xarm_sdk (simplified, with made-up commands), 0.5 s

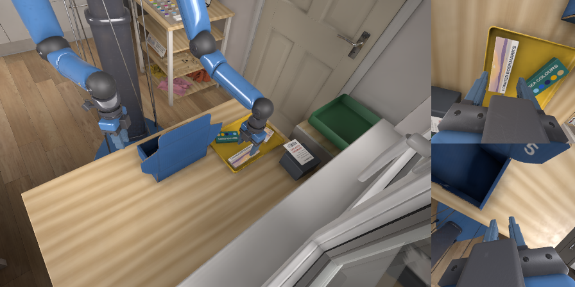R 437 -64 152, 17 5 -98, 85 -51 12, 25. L 539 401 71, 0 0 -100, -95 -30 0, 61. Base. Camera 977 -39 834, -51 33 -79, 38 91 14
right.set_servo_cartesian([437.5, -64.3, 152.2, 172.9, -7.3, 60.2])
right.set_gripper_position(226)
left.set_servo_cartesian([539.0, 400.9, 70.9, -179.9, 0.0, -72.3])
left.set_gripper_position(549)
base.move(0.0, 0.0, 0.0)

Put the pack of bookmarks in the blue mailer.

right.set_servo_cartesian([437.7, -64.1, 152.1, 172.9, -7.2, 60.2])
left.set_servo_cartesian([541.1, 400.2, 21.6, -180.0, 0.0, -72.9])
left.set_gripper_position(513)
base.move(0.1, 0.0, 0.0)
